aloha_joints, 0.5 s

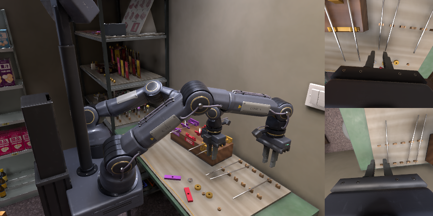R joints 12 44 -14 51 -9 78 -18, 581 -440 989, 0 0 -100, 4 100 0, 23. L joints -32 80 41 43 -54 85 -117, 486 -221 929, 0 1 -100, 1 -100 -1, 23. Torso joints 518. Base. Camera -138 -882 1522, 45 81 -37, 87 -50 -2
[-0.553, 1.404, 0.711, 0.753, -0.945, 1.485, -2.034, 0.21, 0.216, 0.777, -0.238, 0.884, -0.163, 1.366, -0.312, 0.21, 0.518, 0.000, 0.000, 0.000]

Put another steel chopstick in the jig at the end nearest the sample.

[-0.539, 1.443, 0.689, 0.778, -0.959, 1.418, -2.026, 0.21, 0.232, 0.794, -0.251, 0.847, -0.152, 1.377, -0.268, 0.21, 0.518, 0.000, 0.000, 0.000]
